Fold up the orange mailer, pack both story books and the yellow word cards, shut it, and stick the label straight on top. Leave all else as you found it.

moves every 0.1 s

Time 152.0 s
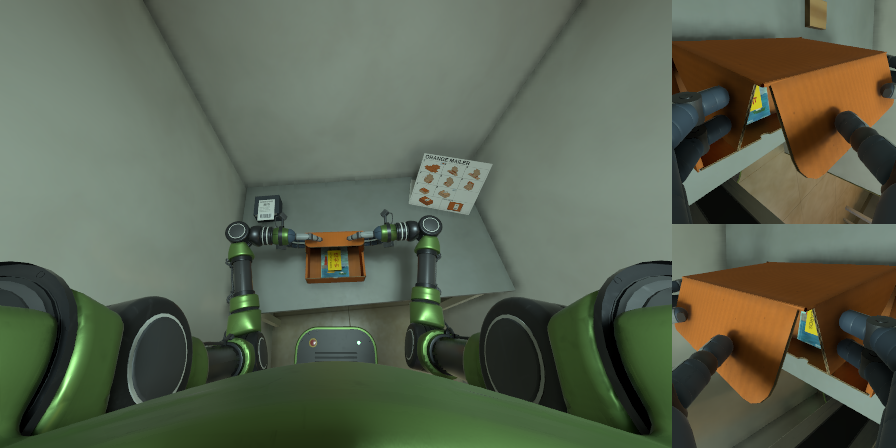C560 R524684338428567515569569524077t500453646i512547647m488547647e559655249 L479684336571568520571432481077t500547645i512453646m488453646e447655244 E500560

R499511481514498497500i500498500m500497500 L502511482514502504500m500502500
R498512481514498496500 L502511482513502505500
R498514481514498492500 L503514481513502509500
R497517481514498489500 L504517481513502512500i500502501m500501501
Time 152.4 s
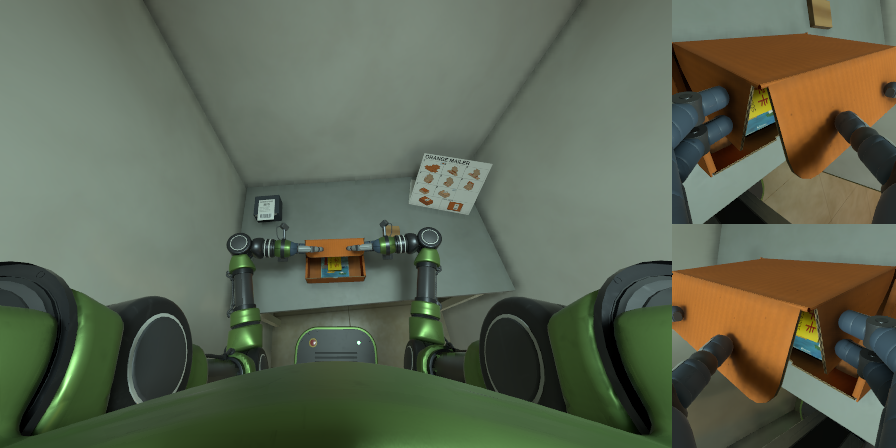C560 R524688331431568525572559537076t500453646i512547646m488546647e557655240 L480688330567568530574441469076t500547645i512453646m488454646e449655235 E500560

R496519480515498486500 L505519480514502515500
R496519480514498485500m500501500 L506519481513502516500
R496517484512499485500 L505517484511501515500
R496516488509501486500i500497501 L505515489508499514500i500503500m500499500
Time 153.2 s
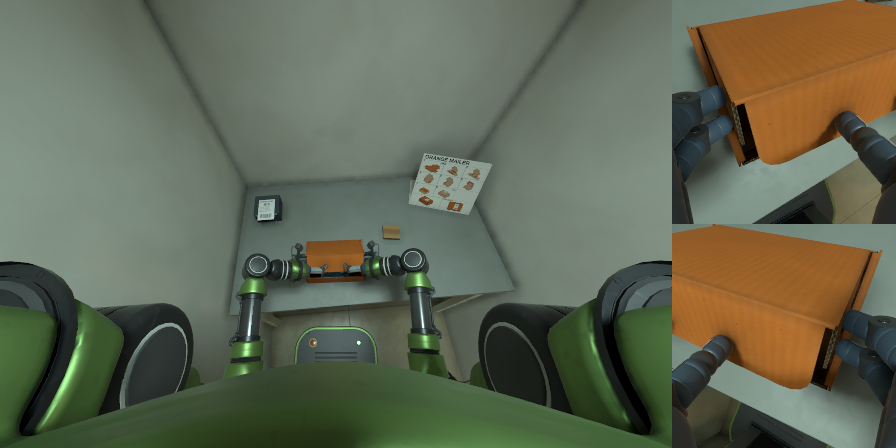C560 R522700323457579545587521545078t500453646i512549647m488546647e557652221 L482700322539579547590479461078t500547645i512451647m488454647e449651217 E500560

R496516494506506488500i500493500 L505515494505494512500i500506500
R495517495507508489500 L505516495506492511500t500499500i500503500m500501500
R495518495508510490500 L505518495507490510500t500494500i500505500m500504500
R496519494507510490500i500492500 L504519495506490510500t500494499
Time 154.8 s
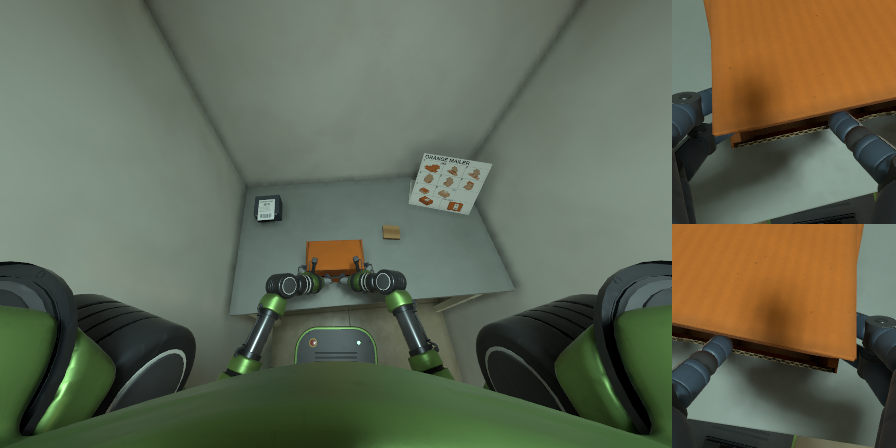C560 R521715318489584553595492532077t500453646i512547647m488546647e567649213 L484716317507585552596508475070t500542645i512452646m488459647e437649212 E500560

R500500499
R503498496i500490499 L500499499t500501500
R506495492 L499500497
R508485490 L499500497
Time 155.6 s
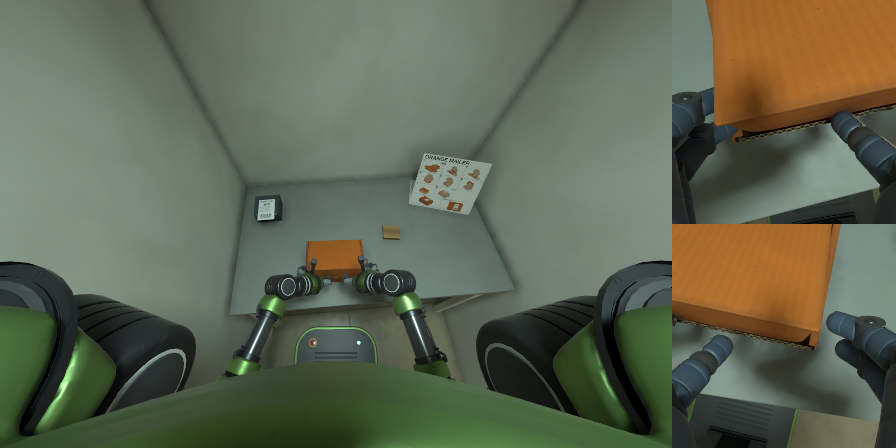C560 R524703315489585552595493532073t500453646i512539646m488546647e567647208 L483715316507585552596507475071t500544645i512453646m488459647e437648211 E500560

R492472510491505500500i500507500
R487483518484510500500
R483495524479513499500i500504500
R481503527475515499500
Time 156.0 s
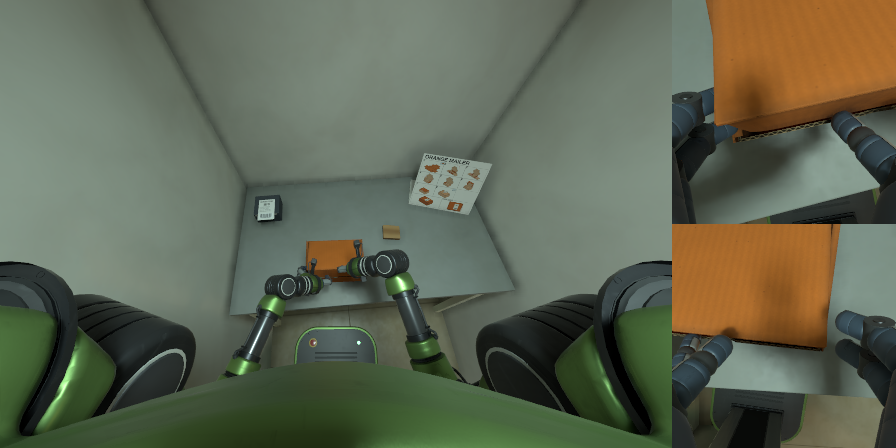C560 R519698321495594535598498521076t500453646i512545646m488546647e565651220 L483715316507585552596507475071t500544645i512453646m488459647e437648211 E500560

R480506528475515499500
R483506525477514499500
R486505519482512499500
R492503511489507500500
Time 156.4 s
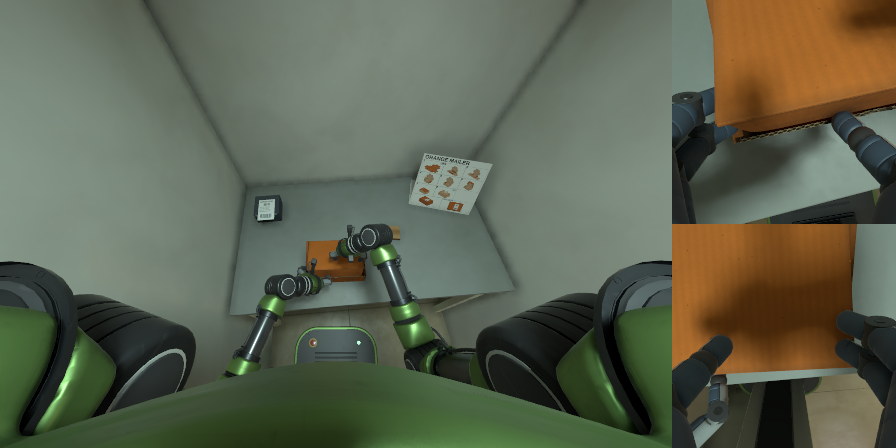C560 R514700328500600510600500505076t500453646i512545646m488546647e559655241 L483715316508585552596507475072t500545645i512453646m488459647e437648211 E500560

R496501504495503500500
hold
hold
hold
hold
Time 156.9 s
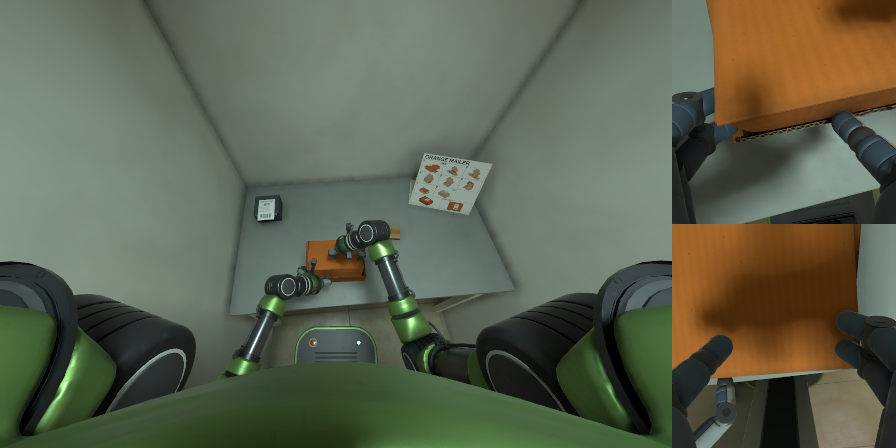C560 R513701329500600507600500504076t500453646i512545646m488546647e558655244 L483715316507585552596507475072t500545645i512453646m488459647e437648211 E500560

hold
R501499499
R501499498
hold
hold
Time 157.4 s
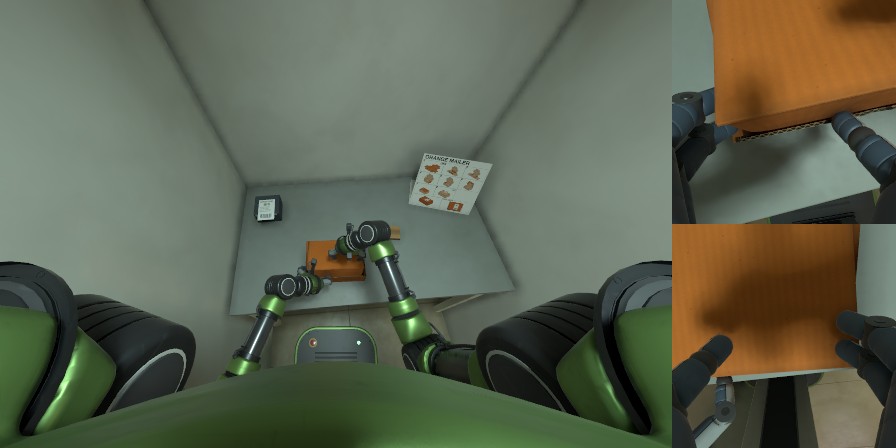C560 R513700328500600507600500504076t500453646i512545646m488546647e558655244 L483715316507585552596507475072t500545645i512453646m488459647e437648211 E500560

hold
R500508496 L497498496t500498500i500503500
R501516492 L493494491t500494500i500506500m500503499
R501521490 L491484488t500490499i500509500m500507499
R501522490 L490475489501501501500t500488499i500510500m500509499
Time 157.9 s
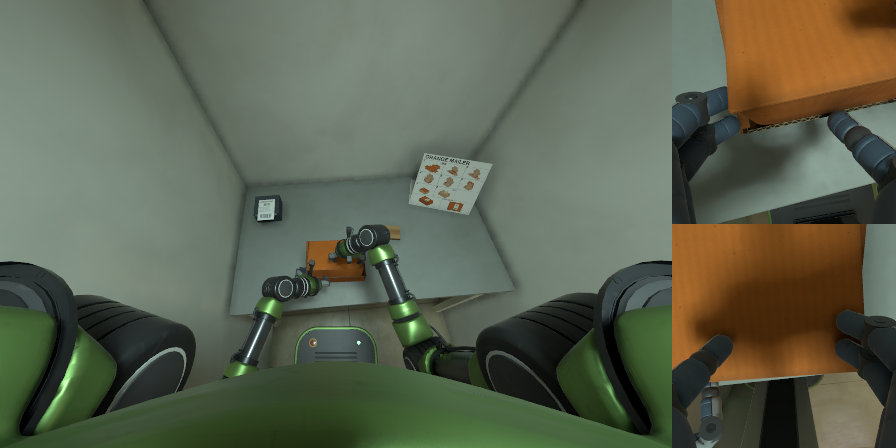C560 R513705326500600507600500504076t500453646i512545646m488546646e559655241 L481713314507585552597507475063t500540645i512458646m488461646e437647207 E500560

R500523490 L486479501503503506500t500488498i500510499m500510499
R500524492 L479488515506506511500t500496501i500505500m500505500
R500522494 L469496530509510518500t500497502i500505501m500504501
R501519497 L462499539512513522500t500499502i500504501m500503501
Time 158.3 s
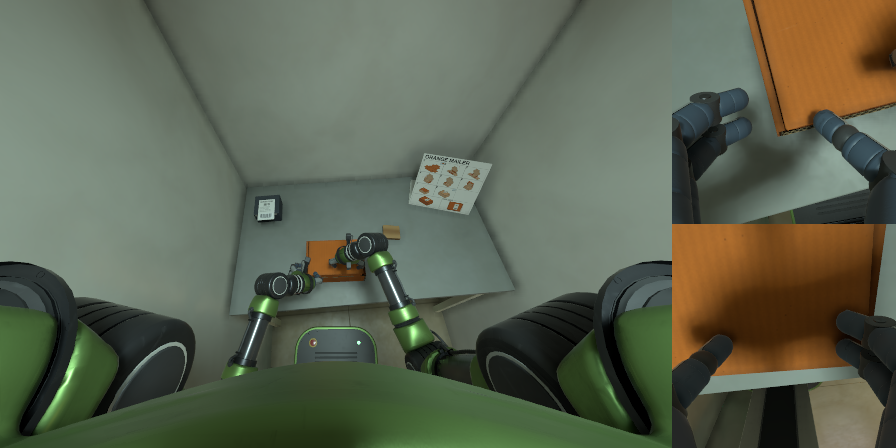C560 R513713324500600507600500504076t500453646i512545646m488546646e560655240 L474708318502582558593520469046t500531645i512467646m488469646e440647208 E500560

R501515497 L459499543513514524500i500504501
R500509498 L470499530509510518500t500498500i500502500m500501500
Lt500499500i500503500m500501500
R500501499 Lm500501500
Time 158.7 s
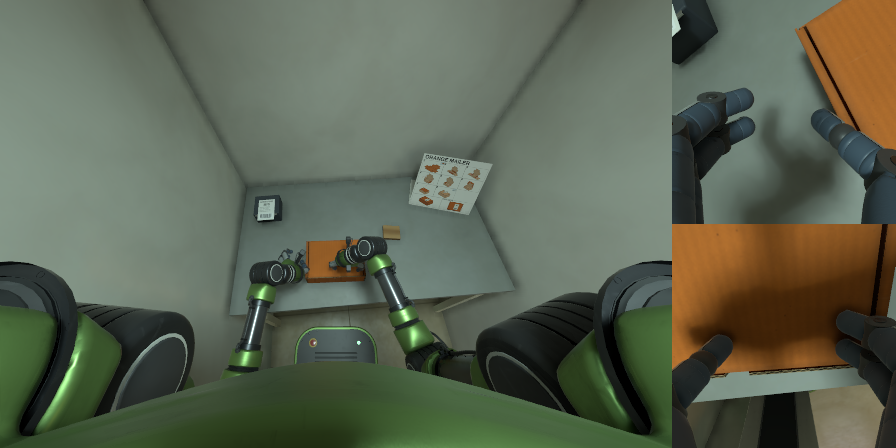C560 R513717323500600507600500504076t500453646i512545646m488546646e560655239 L463708329493574567581543461041t500529646i512470647m488471647e445650213 E500560

L499499499501500501500
hold
hold
R500501500 L493500506502502504500
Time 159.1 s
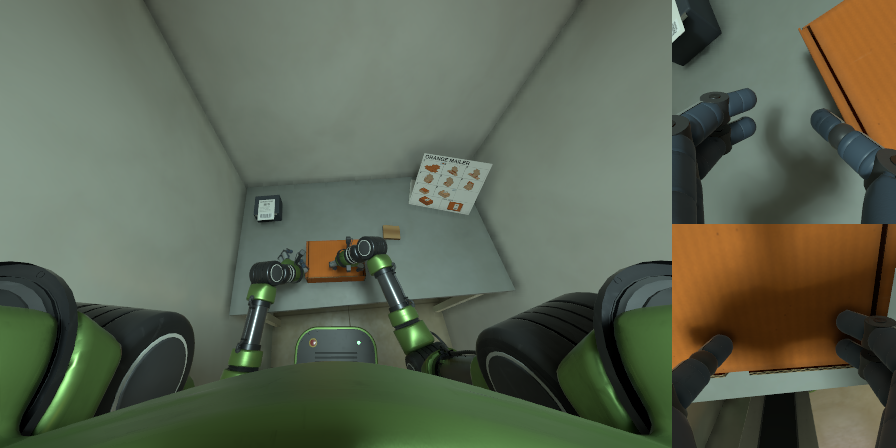C560 R513717323500600507600500504076t500453646i512545646m488546646e560655239 L463707330492573568581544461040t500529646i512472647m488472647e445650213 E500560

R500502500m500500501 L485500515505505509500
R500498500 L473501527509509516500
R500492500 L464503537512512521500
R500483500 L458507542513514524500
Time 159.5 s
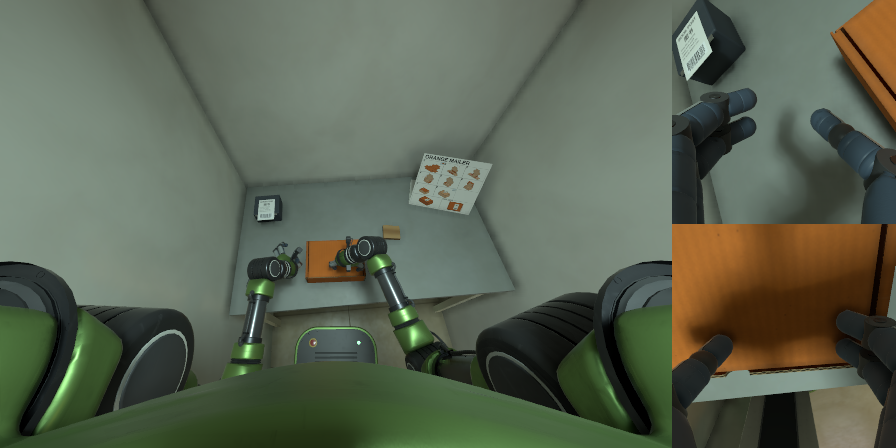C560 R513716324500600507600500504076t500453646i512545646m488546647e560655239 L454708338488565575569560459040t500529646i512472647m488472647e447651218 E500560

R500478500 L456512543514515526500
R500482499m500500499 L456516543514515526500
L456518542514515526500
L456518542514514526500
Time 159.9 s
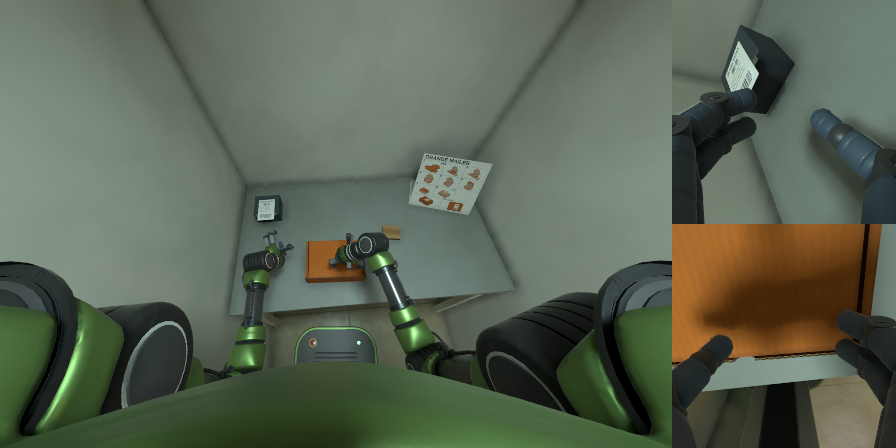C560 R513710324500600507600500504076t500453646i512545646m488546647e560655239 L439713354486547587539584462040t500529646i512472647m488472647e449654228 E500560

L457518542514514526500
L462516537512512523500
L469513529510510519500
L481508517506506512500
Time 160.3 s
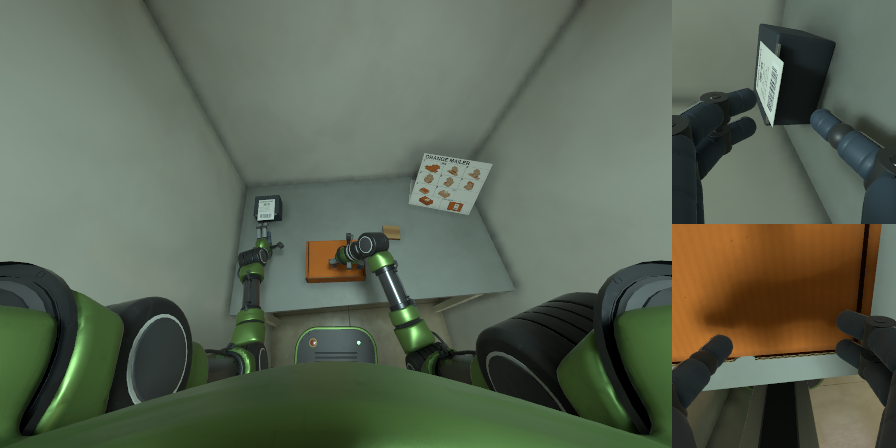C560 R513710323500600507600500504076t500453646i512545646m488546646e560655238 L425718368490529595508596472040t500529646i512472647m488472647e448655241 E500560

hold
hold
hold
hold
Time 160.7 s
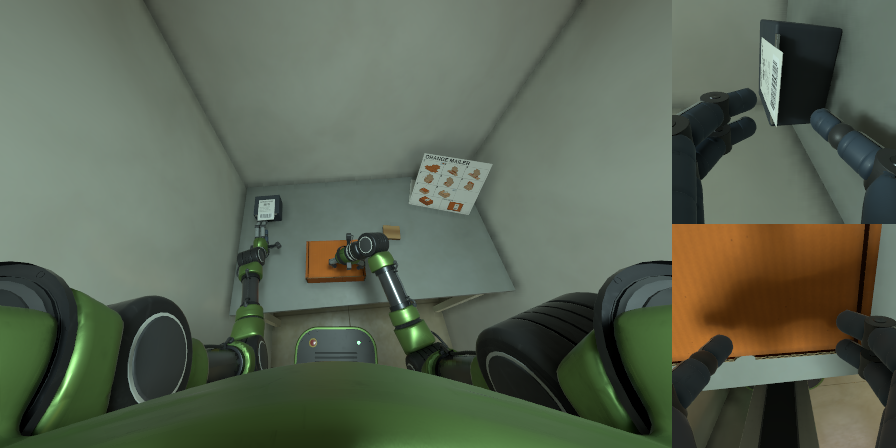C560 R513710323500600507600500504076t500453646i512545646m488546646e560655238 L423719370491526596502597474040t500529646i512472647m488472647e448655244 E500560

hold
hold
hold
L501498499
L501498498
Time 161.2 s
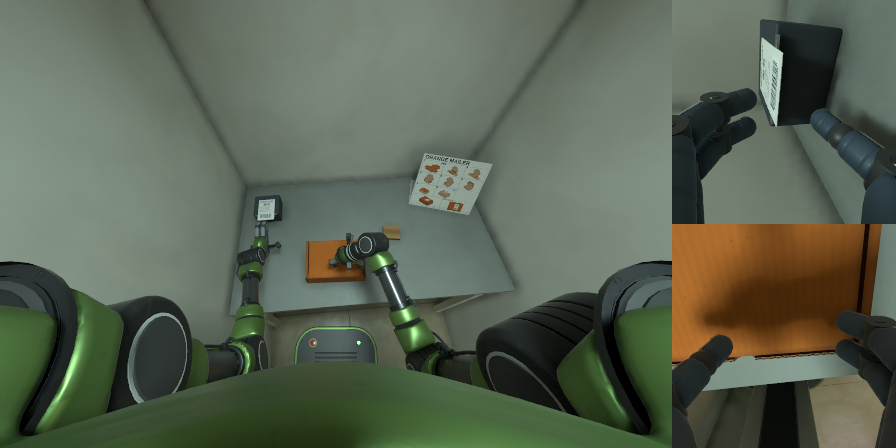C560 R513710323500600507600500504076t500453646i512545646m488546646e560655238 L423719370491526596502597474040t500529646i512472647m488472647e448655243 E500560

hold
hold
hold
R510495512499500505500t500504500i500495500m500495500 L500500506t500495500i500505500m500504500
